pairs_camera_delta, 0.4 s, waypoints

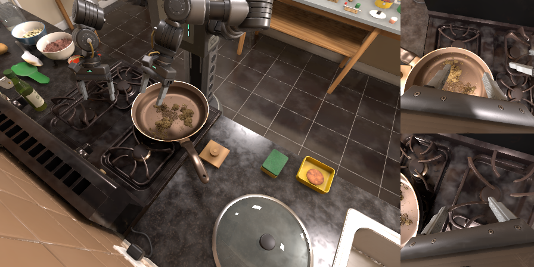R -400 -145 835, -2 86 51, -100 -1 -2, 95. L -173 -133 744, -38 79 48, -75 -57 33, 75. Camera 743, 3 -53 -85

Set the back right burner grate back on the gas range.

R: position x=-8 y=+39 z=+26 rotation rx=-0.6 ry=-0.6 rz=+0.8 grip=-15 | L: position x=+0 y=-1 z=+0 rotation rx=+0.0 ry=+0.1 rz=-0.1
